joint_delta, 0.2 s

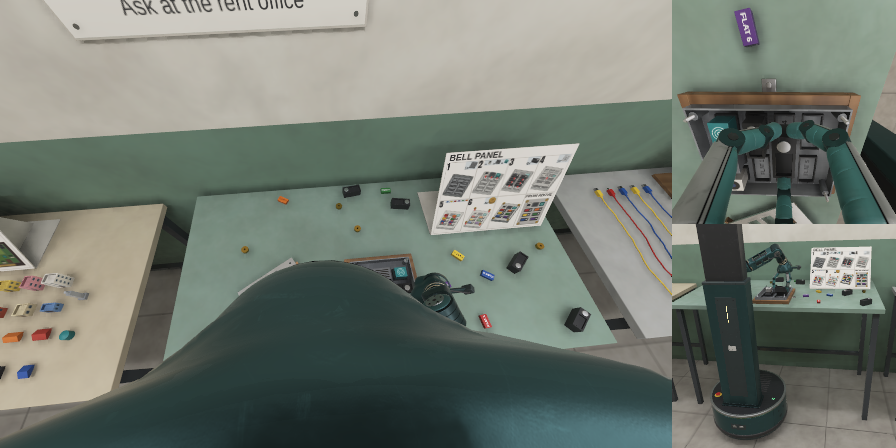R joints 76 -10 125 28 -84 140, 200 -262 931, 2 -1 -100, -85 52 -2, 49, tips 0 -12 152, 11 6 151, -63 37 151. Torso joints 788. Base. Head -7 62. Camera 94 -8 1664, 47 -5 -88, -12 -99 0

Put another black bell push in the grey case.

R504489463509543475485t500505498i496497498m519488502
